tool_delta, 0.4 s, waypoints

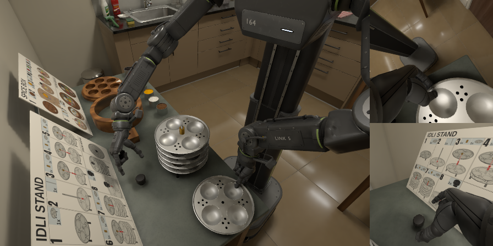R -189 552 420, 47 81 -34, -59 0 -81, 50, tips 13 -3 104, 13 82 105, 5 36 62, -8 34 55, -18 33 50. L 162 617 374, -49 73 -47, -52 -68 -51, 0, tips 12 -33 102, 15 -43 103, 4 -41 103, -8 -33 50, -18 -33 45. Base. Camera 632, -2 67 75, 100 2 0

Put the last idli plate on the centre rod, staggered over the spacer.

R492503517499498501501t500499500i500500500m500500500r500500500l500500499 L500500500t504475487i501513494m500510493r500499498l500498498 B500500500
